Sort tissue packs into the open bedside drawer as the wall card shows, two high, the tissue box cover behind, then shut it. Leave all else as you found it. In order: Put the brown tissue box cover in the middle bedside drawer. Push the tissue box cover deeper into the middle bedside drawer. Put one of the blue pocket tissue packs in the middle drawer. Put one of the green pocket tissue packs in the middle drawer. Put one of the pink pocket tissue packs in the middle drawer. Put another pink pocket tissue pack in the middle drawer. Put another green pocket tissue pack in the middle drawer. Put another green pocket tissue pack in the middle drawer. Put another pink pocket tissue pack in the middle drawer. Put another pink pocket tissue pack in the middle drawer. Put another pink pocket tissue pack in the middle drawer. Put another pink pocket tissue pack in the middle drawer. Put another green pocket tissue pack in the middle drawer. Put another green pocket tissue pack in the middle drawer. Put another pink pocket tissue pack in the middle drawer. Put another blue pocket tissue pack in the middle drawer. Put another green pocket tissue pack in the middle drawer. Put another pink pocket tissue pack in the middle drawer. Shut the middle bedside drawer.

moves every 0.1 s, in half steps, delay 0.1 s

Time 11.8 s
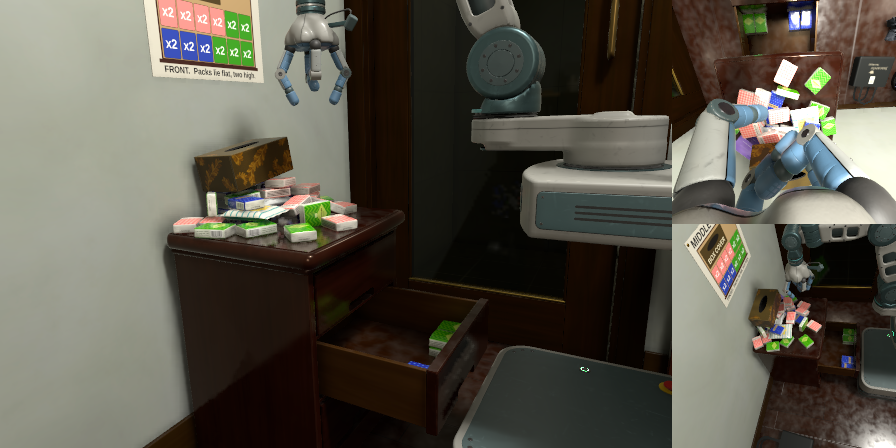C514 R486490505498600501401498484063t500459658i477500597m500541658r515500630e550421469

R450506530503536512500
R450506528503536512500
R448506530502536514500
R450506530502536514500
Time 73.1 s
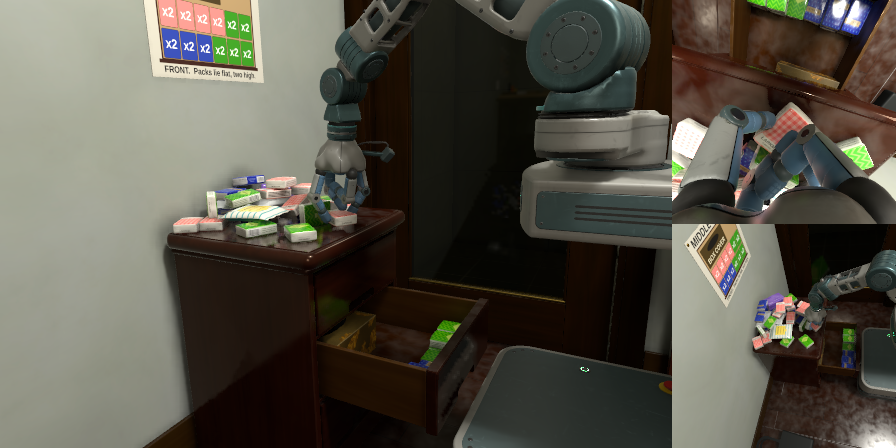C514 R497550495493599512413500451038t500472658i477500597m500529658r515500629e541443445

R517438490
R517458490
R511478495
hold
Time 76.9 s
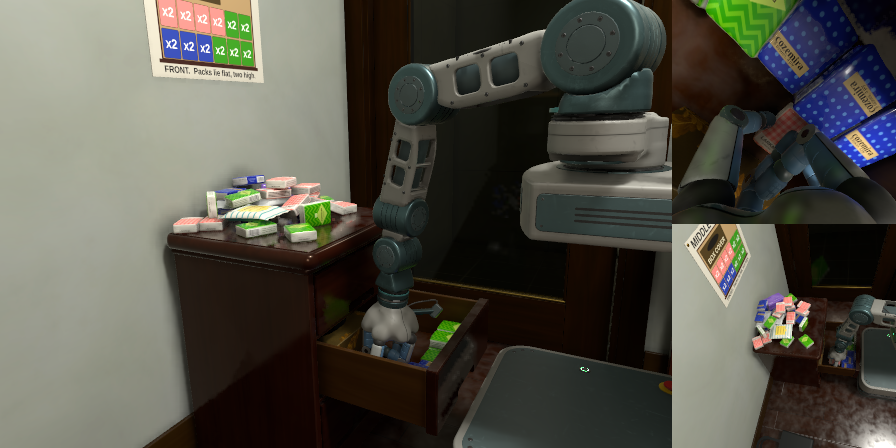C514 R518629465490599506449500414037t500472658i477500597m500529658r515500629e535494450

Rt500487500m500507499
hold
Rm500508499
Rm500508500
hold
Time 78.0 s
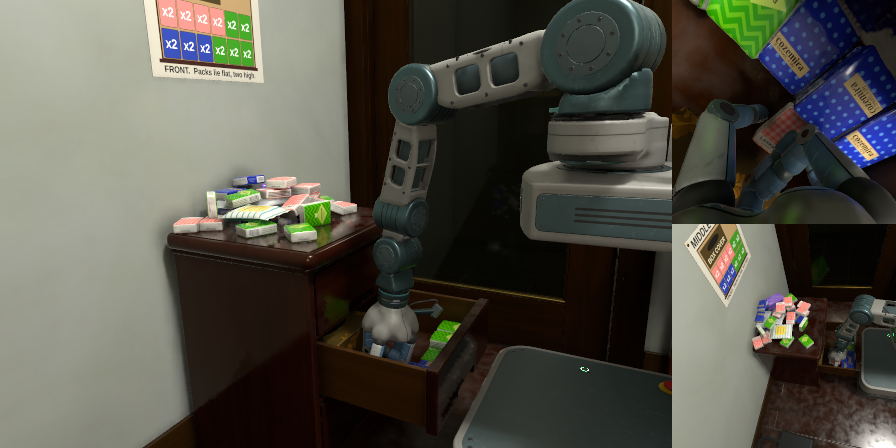C514 R518629465490599506449500414063t500459658i477500597m500541658r515500629e535494450

Rm500505499
Rm500504500
R498490496m500503501
R500476496498504500500m500502501e509478491
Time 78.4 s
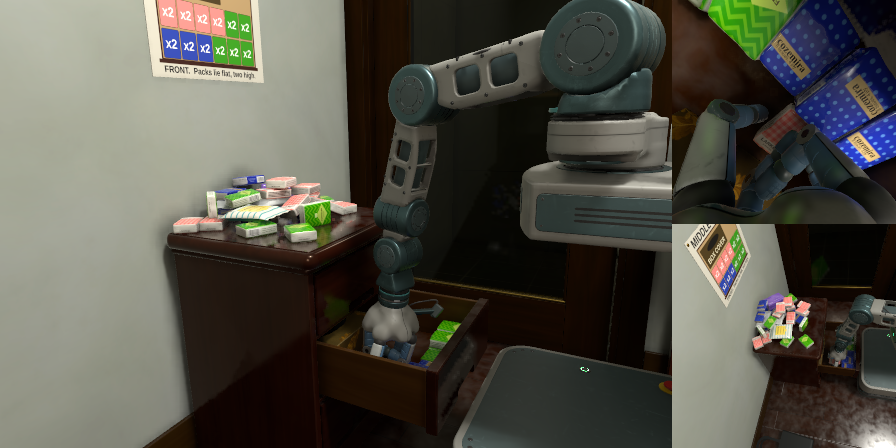C514 R518629465490599506448500414064t500459658i477500597m500542657r515500629e535494451

R503450494498510502500m500500502
R507422493498514502500m500499502
R511404491498518500500m500497501
R513394492496520500500m500497500
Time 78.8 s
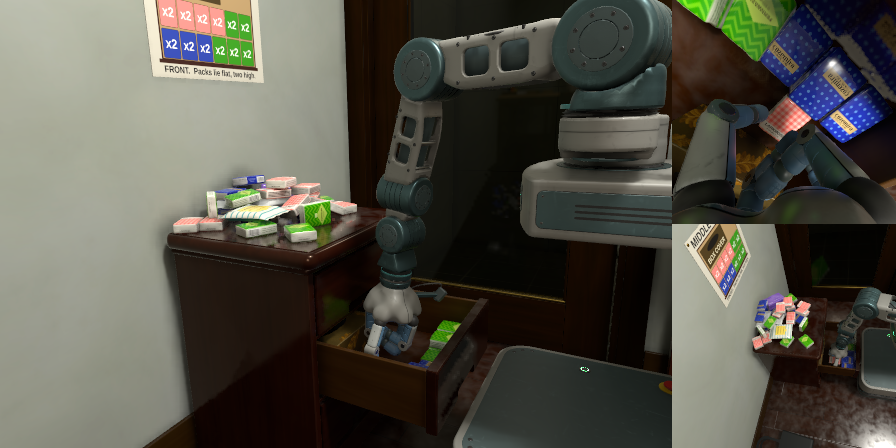C514 R519617464489599506442498418064t500459658i477500597m500542659r515500629e538484449

R513390493496520500500m500499499
R512388497496522500500e533396474
R512388501496522500500m500501499e540404471
R511388505496522500500
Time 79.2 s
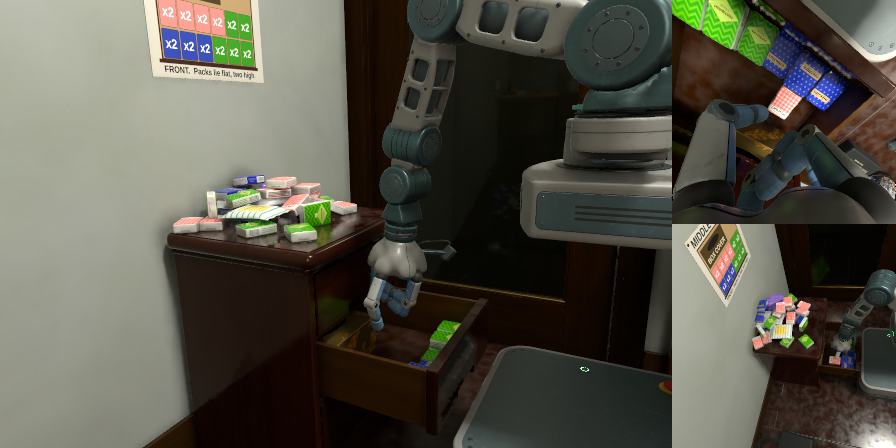C514 R521594463490599505430497428062t500459658i477500597m500540658r515500629e543463445

R509388507496520500500
R507390507496520500500
R507390509496520502500
R507388509496522502500e549428458
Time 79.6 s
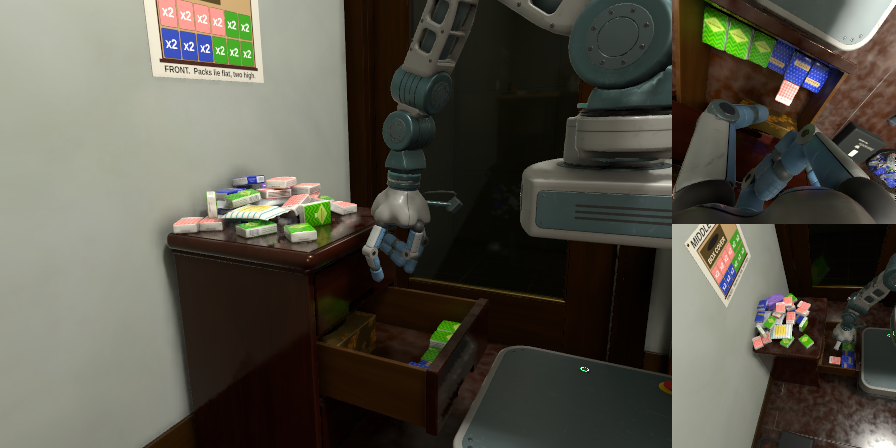C514 R523570465489599505421495440063t500459658i477500597m500541658r515500629e552443438

R507388509496522500500e552440452
R509388509496520500500
R507388513496520500500
R502390516494522499500
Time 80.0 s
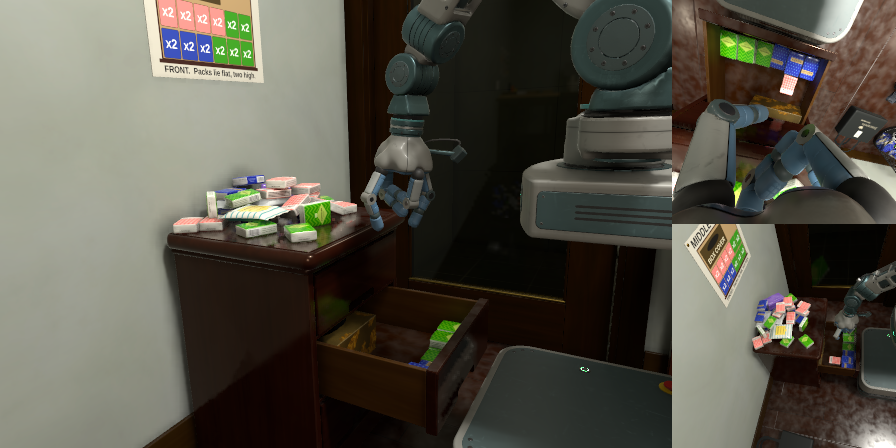C514 R525547466489599505412493452063t500459658i477500597m500541658r515500629e562430429

R491394525494524501500
R479398538496528502500
R466410550496528502500
R452426563494528499500
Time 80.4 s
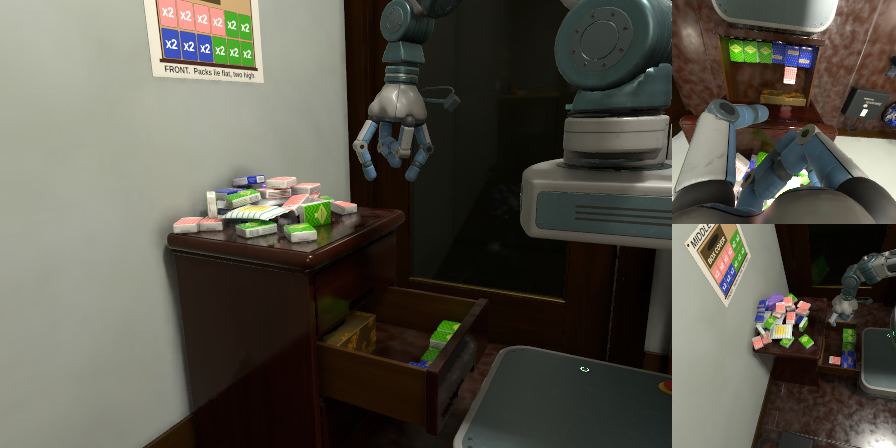C514 R522525473489599504405490469063t500459658i477500597m500541658r515500629e568422422

R441446573494528501500
R430466580496526502500
R426480582496524502500e441532571
R423492583496522502500
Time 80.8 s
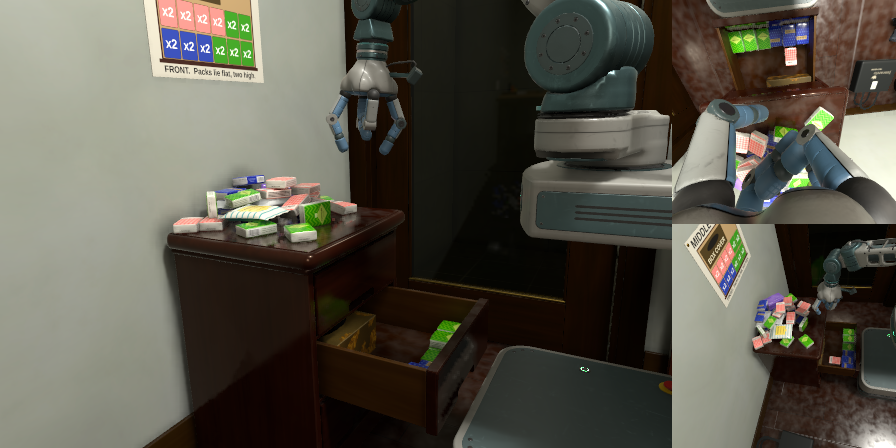C514 R509515488489599503401490489063t500459658i477500597m500541658r515500629e559424431

R424498581498520504500
R423502583498520504500
R424500581498522502500
R424500581498522502500
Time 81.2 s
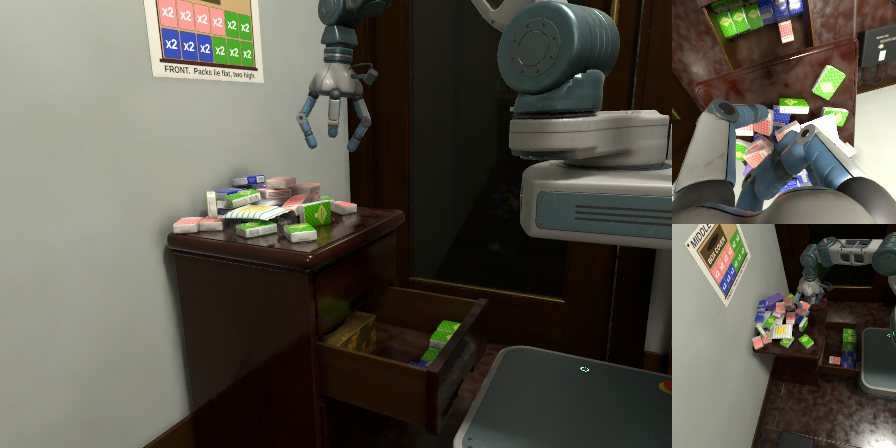C514 R493514505489599502401489504063t500459658i477500597m500541658r515500629e546432447

R424502581500520504500
R423502583500520504500
R424500581498520504500
R426500578498520504500
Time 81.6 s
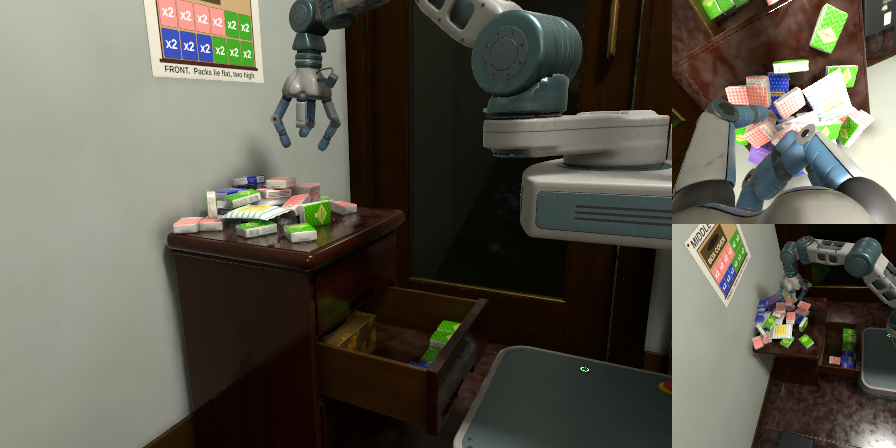C514 R477514522489599502402489519063t500459658i477500597m500541658r515500629e534441465

R440500567500516504500
R456502547500512504500
R475500527
hold
